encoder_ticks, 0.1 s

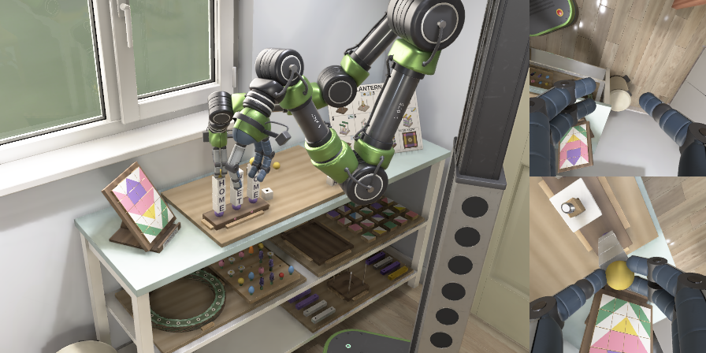R joints -21 31 55 -32 -82 -95, 626 -49 209, -7 12 -99, -49 86 14, 18, tips 0 -18 144, 12 17 145, -12 18 146. L joints 30 9 140 -25 -110 -159, 387 450 497, 6 4 -100, 39 92 6, 43, tips 0 30 146, 12 -30 146, -12 -29 146. Torso joints 824. Base. Camera 104 1421 1075, 21 -84 -49, -96 -26 3
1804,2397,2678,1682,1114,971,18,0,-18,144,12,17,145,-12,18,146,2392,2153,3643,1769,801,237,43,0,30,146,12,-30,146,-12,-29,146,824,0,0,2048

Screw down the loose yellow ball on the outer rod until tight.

1807,2470,2553,1723,935,1357,3,0,2,134,12,0,139,-12,-1,139,2392,2153,3644,1769,801,237,43,0,30,146,12,-29,146,-12,-28,146,824,0,0,2048
